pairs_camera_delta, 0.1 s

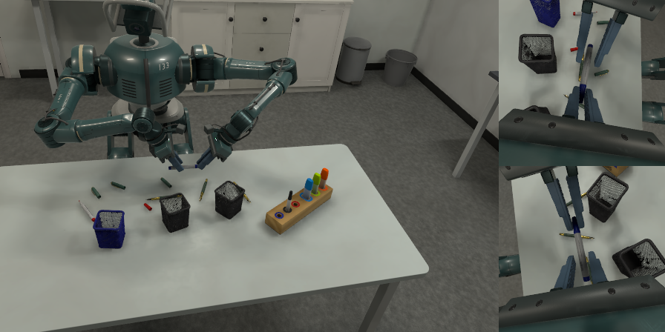R -235 -5 1415, 40 64 65, 23 62 -75, 25. L -163 -7 1433, -67 65 35, -23 -63 74, 11. Base. Camera 1045, 9 -78 -62

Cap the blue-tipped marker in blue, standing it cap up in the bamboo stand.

R: position x=-25 y=-18 z=-20 rotation rx=-2.0 ry=-4.6 rz=-1.4 | L: position x=+6 y=-1 z=-4 rotation rx=-0.6 ry=+1.6 rz=-0.9 grip=-4 | base forward=+0 left=+0 turn_left=+0.0
